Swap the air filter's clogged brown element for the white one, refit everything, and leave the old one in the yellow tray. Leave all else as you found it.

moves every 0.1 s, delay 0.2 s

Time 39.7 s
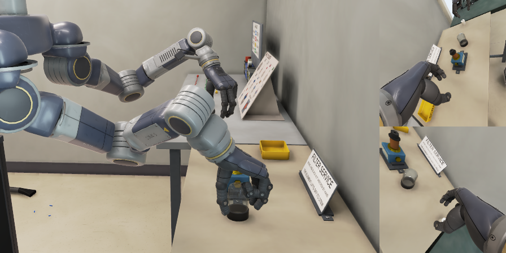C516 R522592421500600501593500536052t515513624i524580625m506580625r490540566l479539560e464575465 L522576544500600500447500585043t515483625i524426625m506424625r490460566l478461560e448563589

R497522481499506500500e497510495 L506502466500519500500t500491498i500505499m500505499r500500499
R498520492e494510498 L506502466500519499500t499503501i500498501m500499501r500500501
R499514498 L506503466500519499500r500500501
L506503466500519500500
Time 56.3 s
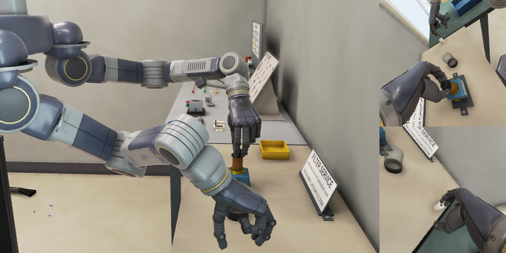C516 R521602411500600500596500527052t515513624i524580625m506580625r490540566l479539560e463579462 L531591503500600499506501600022t515471625i524436626m507434626r490460566l478461560e473552572

L499499500501484500500t505461481i497519493m499520491
L498499501501466500500t505460479i497519492m499520490r500500497l501500497
L498499500501454500500t505462482i497520492m500515493r500500497
L499499499500453499500t505469487i497517494m500512495r500500497l500500498e480490523
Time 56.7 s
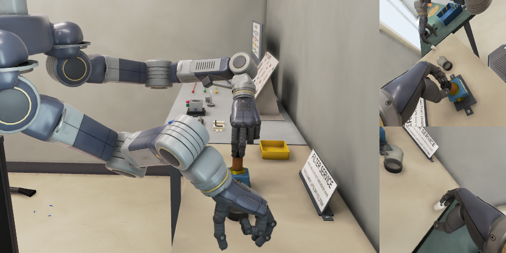C516 R521602411500600500596500527052t515513624i524580625m506580625r490540566l479539560e463579462 L531592504500600500496500600015t515468623i524438625m506439624r490460563l479460557e470551575

L499499499500456499500t505471487i497516494m500511495r500500497l500500498
L498499499500457500500t505477492i497512496m500508497l500500498
L499499499500458500500t504485495i498508497m500504498r500499497l500499498e501487501
L499499499500458500500t503490497i498506498m500502499l500499498
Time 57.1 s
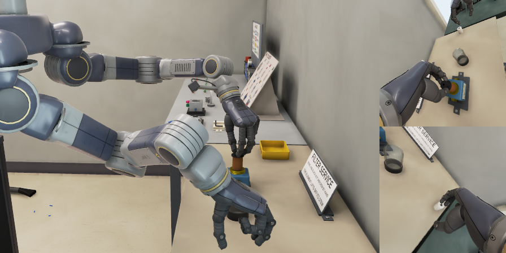C516 R521602412500600500596500527052t515513624i524580625m506580625r490540566l479539560e463579462 L531591504500600500434500575015t514468624i525438625m506438624r490460560l479460554e464546583

L499499499500456500500t503492498i498505499m500501500r500499498l500499498
L499499499500454500500t503489497i498508498m500503499r500499499
L500499499500451500500t503482494i498512496m500507497l500499499e528492469
L500499499500448501500t503479493i498514496m500509497r499499499
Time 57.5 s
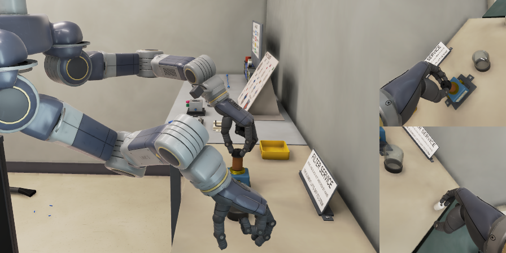C516 R521602411500600500596500527052t515513624i524580625m506580625r490540566l479539560e463579462 L530591504500600500402500521017t515469624i524436626m506437625r490459557l478459552e469542578

L500499500501446500500t503478492i498514495r499499499e532498453
L499499500501445500500t504477491e529499450
L499500500500445501500t504479493i497512496e525486452
L499500500500445501500t503480494i497511497m499506498e519471451
